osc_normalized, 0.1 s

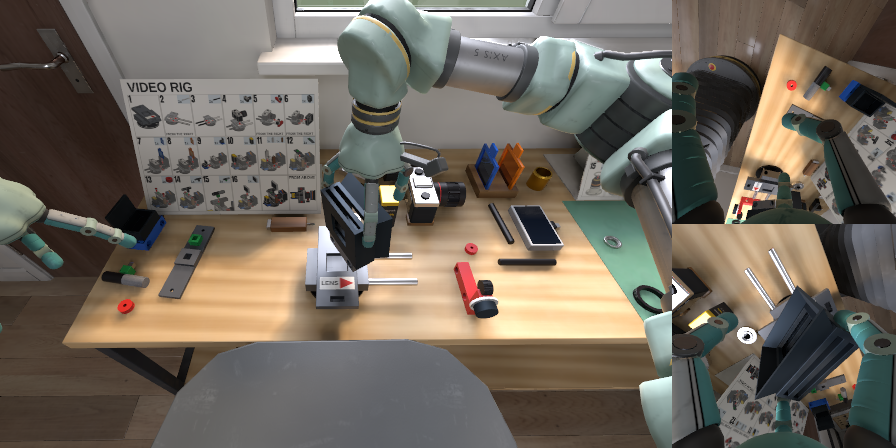R 451 -55 202, -3 0 -100, -46 89 1, 118, tips 0 -65 147, 60 33 146, -60 33 146. L 356 399 191, 0 0 -100, 64 77 0, 120, tips 0 6 145, 86 -49 137, -86 -49 138. Base. Head -1 49. Camera 103 1 567, 65 -1 -76, -2 -100 0

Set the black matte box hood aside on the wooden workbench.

[-0.016, -0.140, 0.035, 0.003, 0.008, 0.100, -0.45, 0.000, 0.000, 0.000, 0.000, 0.000, 0.000, 0.000, 0.000, 0.000, 0.000, 0.000, 0.000, 0.000, 0.000, 0.000, -0.69, 0.000, 0.000, 0.000, 0.000, 0.000, 0.000, 0.000, 0.000, 0.000, 0.000, 0.000, 0.000, 0.000, 0.000]
